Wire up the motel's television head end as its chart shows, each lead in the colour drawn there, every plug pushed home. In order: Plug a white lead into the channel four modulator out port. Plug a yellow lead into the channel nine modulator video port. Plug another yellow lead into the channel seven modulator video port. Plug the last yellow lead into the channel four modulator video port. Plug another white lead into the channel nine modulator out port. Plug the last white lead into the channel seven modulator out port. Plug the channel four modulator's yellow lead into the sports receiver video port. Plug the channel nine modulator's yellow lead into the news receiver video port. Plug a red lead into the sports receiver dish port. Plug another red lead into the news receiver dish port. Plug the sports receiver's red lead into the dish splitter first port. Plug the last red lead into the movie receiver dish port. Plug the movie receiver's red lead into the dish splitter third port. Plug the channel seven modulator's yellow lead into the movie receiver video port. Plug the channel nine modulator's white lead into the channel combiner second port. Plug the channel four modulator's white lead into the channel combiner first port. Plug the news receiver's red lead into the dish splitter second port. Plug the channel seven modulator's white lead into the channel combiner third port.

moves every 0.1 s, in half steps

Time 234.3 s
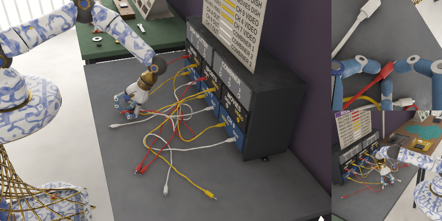C538 R458700511446584500458473587022t500482633i517510633m483510632e427604534

R500502500t500504500i496498500m504498500
Rt500503500i496498500m504498500
R500500500t500503500i496498500m504498500
Rt500504500i496498500m504497500
Rt500500499i498499499m501499499
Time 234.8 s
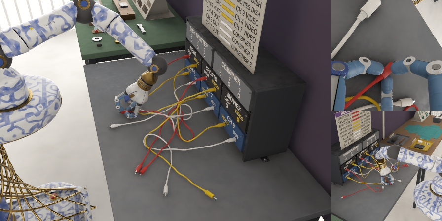C538 R458700511446584500458473587014t500486633i513508633m487508633e427605534

Rt500503497i495497496m505497496
Rt500505495i492495493m508495493
Rt500506496i491495494m509495494
Ri493496496m508495494
R500502500i496498499
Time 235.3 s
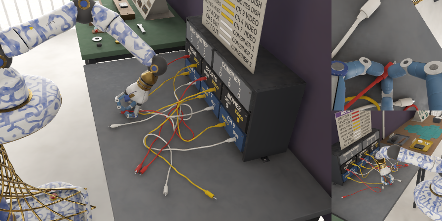C538 R458700511446584500458473587009t500486632i509505629m488508632e427604534

Rm508494494
Ri498499500
Ri498499501
R500500500
R500488500
R501474502
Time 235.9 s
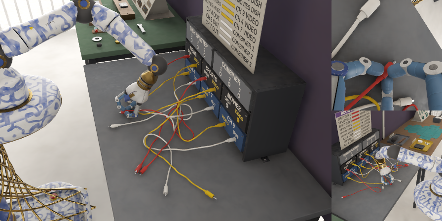C538 R458700511446584500458473587009t500486632i509505630m489508632e427604534

R502456506500506497500i500500501m506493494
R504450507501512494500t500504497i501501501m505494495
R502466506499508496500
Ri501501502
R500498500500500500500
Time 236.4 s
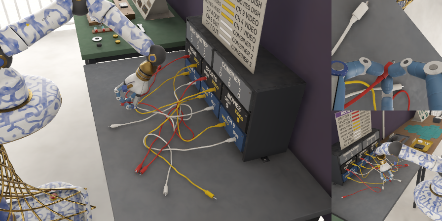C538 R458691512448586503462474589010t500486632i510505631m488508632e424597534

hold
hold
R504472507501512494500
R507446515500526487500
R508436519498534486500
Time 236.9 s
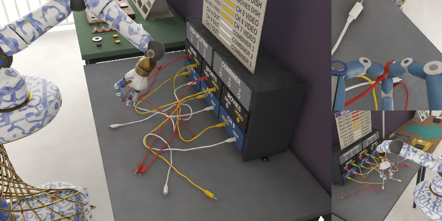C538 R459685514453588508469476592010t500486631i510506632m488507632e422592534

R509438521500538487500m505493495
R511440522502540490500
R511442522505542493500
R512446524509542498500
R512452524514542501500e492474484
